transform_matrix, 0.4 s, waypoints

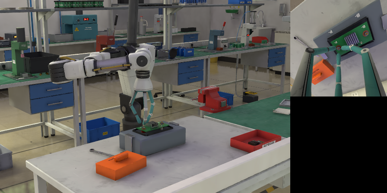R 390 -321 132, 0 0 -100, 91 41 0, 21, tips 0 -17 199, 15 8 200, -15 8 200. Base. Camera 1605 -1598 671, -67 71 -23, 73 68 -1
matrix: -0.414 0.910 -0.001 0.390 0.910 0.414 0.003 -0.321 0.003 0.000 -1.000 0.132; gripper: 0.021; thumb: 0.000 -0.017 0.199; index: 0.015 0.008 0.200; middle: -0.015 0.008 0.200
base: 0.000 0.000 0.000

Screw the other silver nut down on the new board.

matrix: -0.450 0.893 0.003 0.390 0.893 0.450 0.003 -0.322 0.001 0.004 -1.000 0.111; gripper: 0.022; middle: -0.015 0.008 0.199
